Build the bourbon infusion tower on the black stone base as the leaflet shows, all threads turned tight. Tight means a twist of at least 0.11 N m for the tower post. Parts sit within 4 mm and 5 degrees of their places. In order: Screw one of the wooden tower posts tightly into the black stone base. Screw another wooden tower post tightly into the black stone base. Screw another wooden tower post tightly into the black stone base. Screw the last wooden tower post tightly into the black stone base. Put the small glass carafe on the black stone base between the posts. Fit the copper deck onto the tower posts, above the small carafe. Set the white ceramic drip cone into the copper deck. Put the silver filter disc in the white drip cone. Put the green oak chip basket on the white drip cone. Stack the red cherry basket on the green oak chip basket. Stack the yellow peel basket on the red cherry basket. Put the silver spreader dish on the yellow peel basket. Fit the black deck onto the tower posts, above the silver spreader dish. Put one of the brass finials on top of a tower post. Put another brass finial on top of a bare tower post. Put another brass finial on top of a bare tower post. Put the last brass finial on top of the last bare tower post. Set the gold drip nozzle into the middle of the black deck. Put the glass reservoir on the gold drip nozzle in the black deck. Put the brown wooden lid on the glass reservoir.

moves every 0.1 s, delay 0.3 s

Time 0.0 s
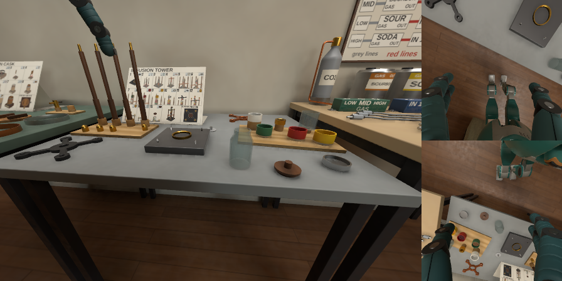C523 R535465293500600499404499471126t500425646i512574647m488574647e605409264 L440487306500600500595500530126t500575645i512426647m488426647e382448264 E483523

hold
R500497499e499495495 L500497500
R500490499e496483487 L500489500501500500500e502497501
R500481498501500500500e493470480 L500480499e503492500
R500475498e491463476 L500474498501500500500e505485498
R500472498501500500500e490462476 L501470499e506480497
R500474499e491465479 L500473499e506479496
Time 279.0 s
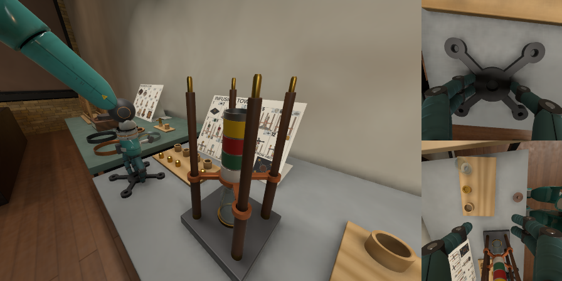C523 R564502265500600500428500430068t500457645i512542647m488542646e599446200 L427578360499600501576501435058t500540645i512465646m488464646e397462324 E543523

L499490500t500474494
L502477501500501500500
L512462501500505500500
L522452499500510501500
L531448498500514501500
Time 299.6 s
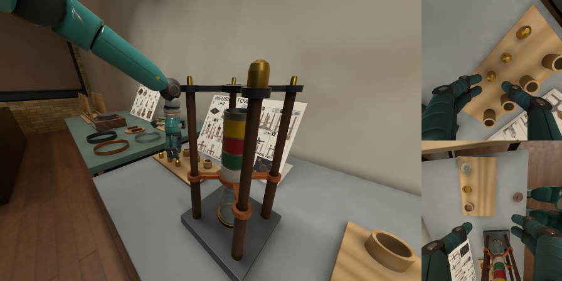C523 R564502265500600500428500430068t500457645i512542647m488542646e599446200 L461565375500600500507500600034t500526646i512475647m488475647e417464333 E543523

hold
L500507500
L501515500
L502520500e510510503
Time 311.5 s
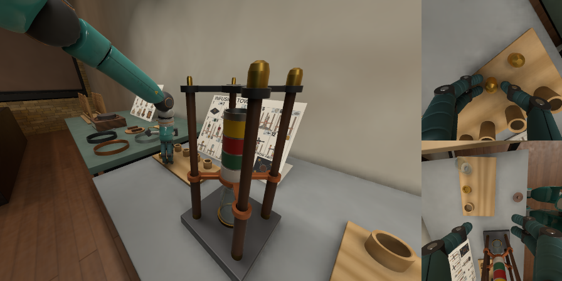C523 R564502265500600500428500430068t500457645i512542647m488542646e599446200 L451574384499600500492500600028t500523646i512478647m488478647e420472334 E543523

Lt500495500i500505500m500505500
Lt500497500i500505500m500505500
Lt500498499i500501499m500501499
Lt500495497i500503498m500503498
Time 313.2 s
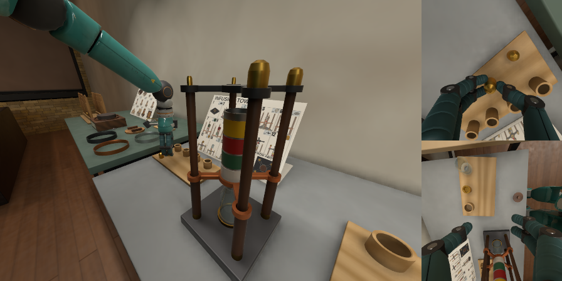C523 R564502265500600500428500430068t500457645i512542647m488542646e599446200 L453563381500600500496500600012t500515645i512485646m488485646e417465333 E543523

L515450471500512500500
L515449471499513500500
L516449471499513500500
L516450470499514500500
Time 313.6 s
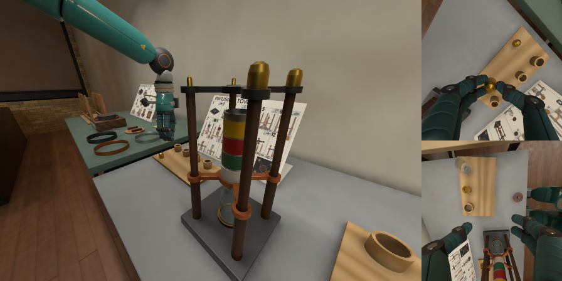C523 R564502265500600500428500430068t500457645i512542647m488542646e599446200 L459542369500600501511499599012t500515645i512485646m488485646e408453328 E543523

L516450470499515501500
L517450470499514501500
L517450470499514500500
L517451468499514500500
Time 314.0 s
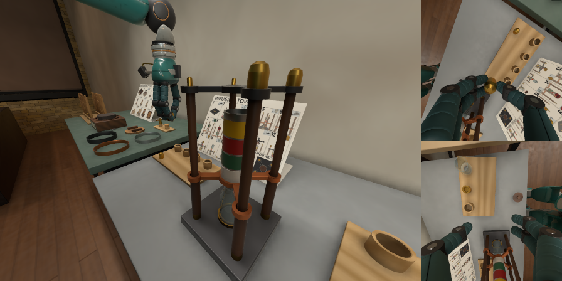C523 R564502265500600500428500430068t500457645i512542647m488542646e599447200 L466520356500600501531499595012t500515645i512485646m488485646e402446323 E543523

L518453466500513500500e508485499
L520457463500512500500e512484501
L522461460499512500500e515484502
L522473457499511501500e519486504
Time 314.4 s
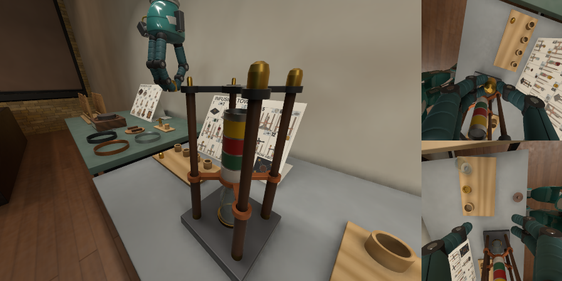C523 R564502265500600500428500430068t500457645i512542647m488542646e599447200 L473499343500600501551499586012t500515645i512485646m488485646e402442322 E543523

L523480455500509500500
L519496462499507500500
L513510472499505500500
L507520485
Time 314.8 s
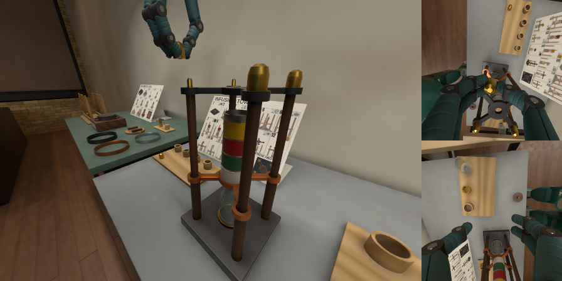C523 R564503265500600500428500430068t500457645i512542647m488542646e598447200 L482484325500600501565499576012t500515645i512485646m488485646e408435322 E543523

L503522495499501499500
L501514500
L500504501
L500500500
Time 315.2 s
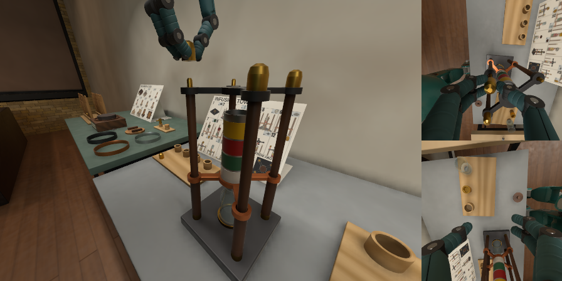C523 R564502265500600500428500430068t500457645i512542647m488542646e599447200 L487489314500600501569500572012t500515645i512485646m488485646e414434324 E543523

hold
hold
L499502500498500502500
L499505500497500503500
L500505501497500502500
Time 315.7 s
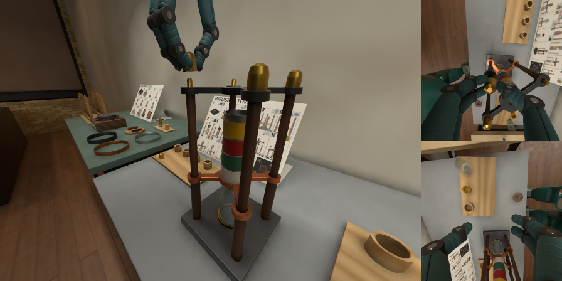C523 R564502265500600500428500430068t500457645i512542647m488542646e599447200 L487491314500600500569500572012t500515645i512485646m488485646e414435324 E543523

L500504500
L499505500500500500500t500492497m500508497
L499506500
L500506500
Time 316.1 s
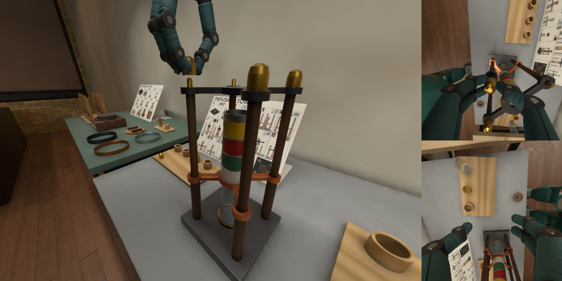C523 R564502265500600500428500430068t500457645i512542647m488542646e599447200 L487493314498600497569504572012t500515645i512485646m488485646e415435325 E543523

L500506500
L500506500
L500505500
L500505500
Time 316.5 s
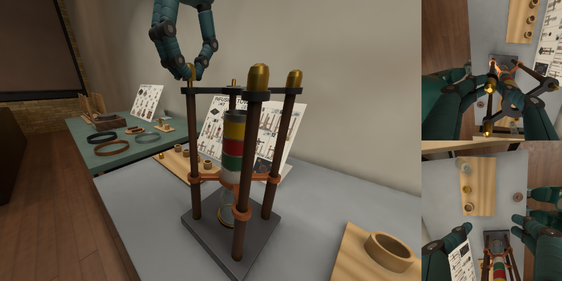C523 R564502265500600500428500430068t500457645i512542647m488542646e599447200 L487495314498600496569504572012t500515645i512485646m488486646e415436325 E543523

hold
L500500500
hold
L500500500
